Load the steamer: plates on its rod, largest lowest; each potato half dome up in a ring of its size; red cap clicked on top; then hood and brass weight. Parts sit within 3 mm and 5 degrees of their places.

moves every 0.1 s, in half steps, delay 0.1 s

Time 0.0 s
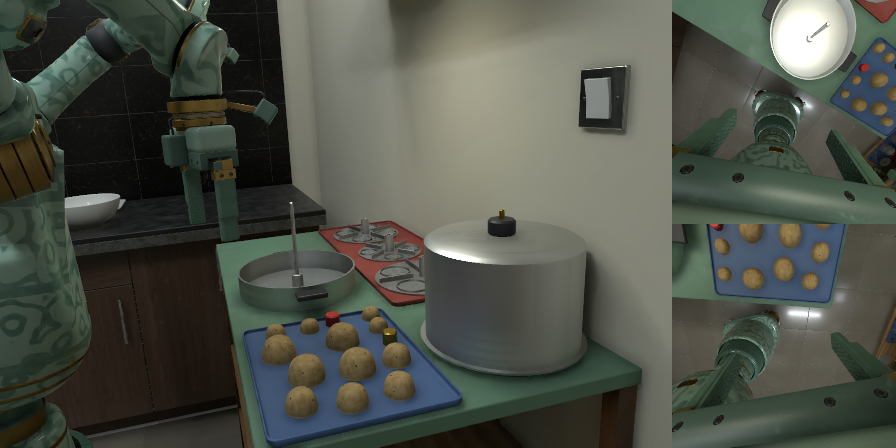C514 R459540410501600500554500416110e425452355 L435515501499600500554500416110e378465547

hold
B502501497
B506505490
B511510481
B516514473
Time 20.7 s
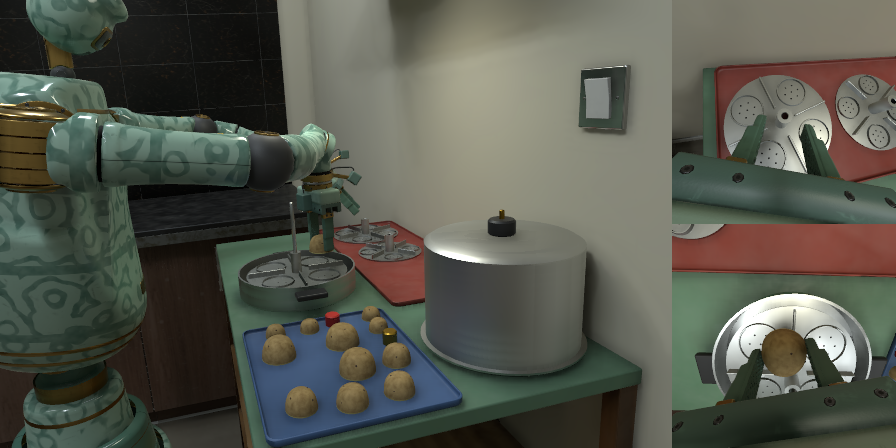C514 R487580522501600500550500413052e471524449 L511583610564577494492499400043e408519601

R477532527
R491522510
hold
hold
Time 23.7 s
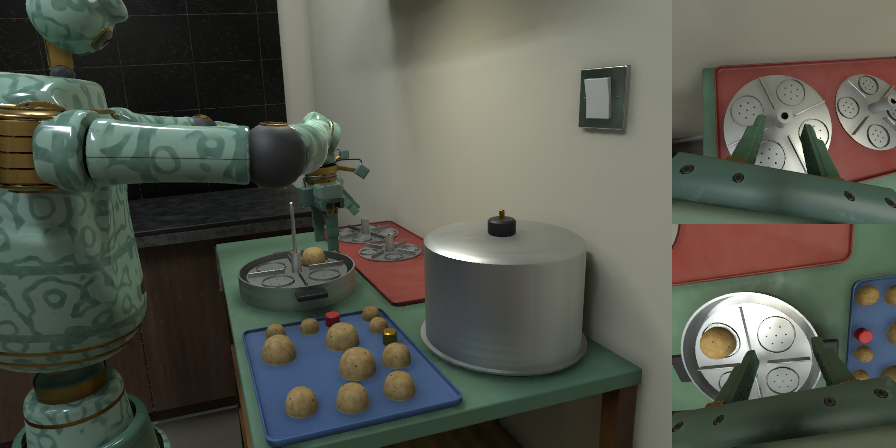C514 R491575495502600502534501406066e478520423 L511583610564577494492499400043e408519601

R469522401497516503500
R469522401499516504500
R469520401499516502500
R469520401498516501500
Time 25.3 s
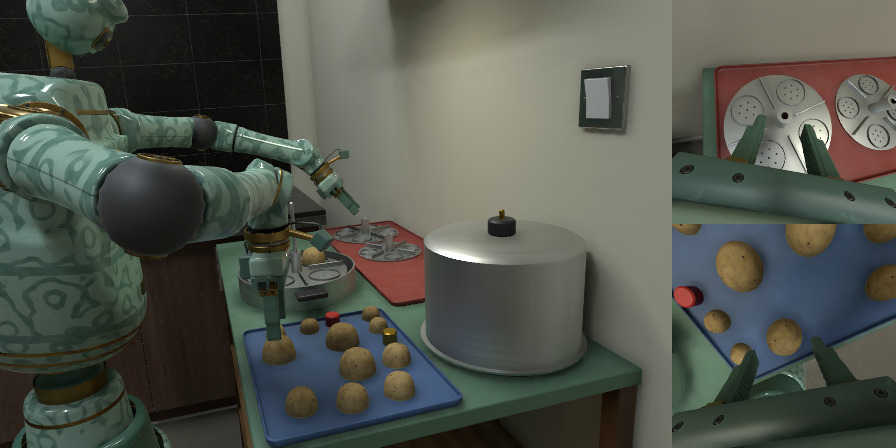C514 R473588435500600501500501400066e457523365 L511583610564577494492499400043e408519601

R498546499
R498552499
R500542500501500498500
R498522499
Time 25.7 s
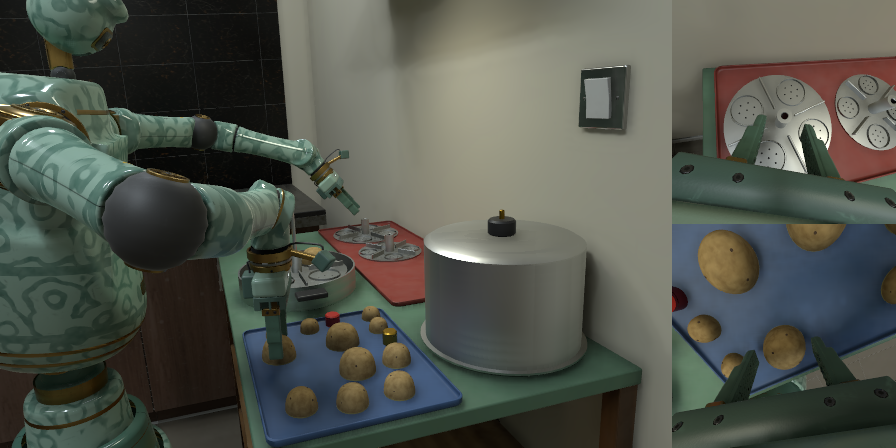C514 R473598435501600500500500400066e457528366 L511583610564577494492499400043e408519601

R498506499
hold
hold
R500498500500500500460
R498498499500500500460
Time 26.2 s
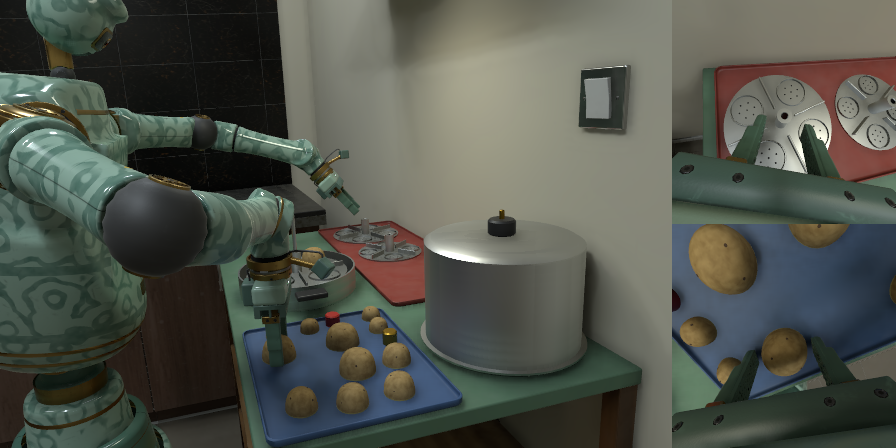C514 R473599435501600501500501400063e457528366 L511583610564577494492499400043e408519601

R498500499500500500460
R501500498500500500490
R499486502500500500490
R498462506500500500490
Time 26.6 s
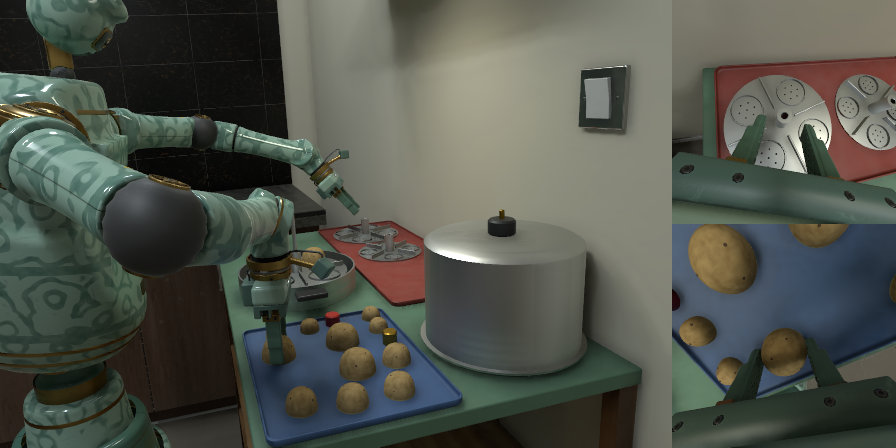C514 R473598435501600500500500400052e457528366 L511583610564577494492499400043e408519601

R492446525
R484444552498504499500
R479456577498508499500
R477474591500508500500
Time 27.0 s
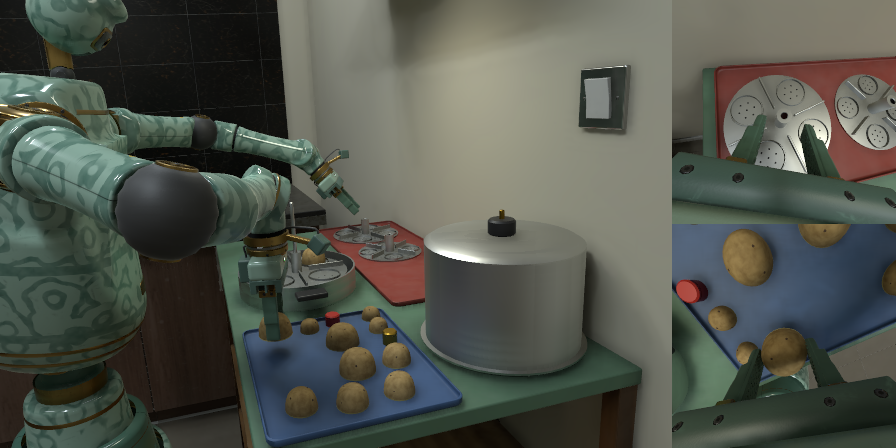C514 R471588443501600500498500400052e464524374 L511583610564577494492499400043e408519601

R473486596502508501500
R471488596502508501500
R473488596502508501500e537502599
R472490598500508500500e530502607
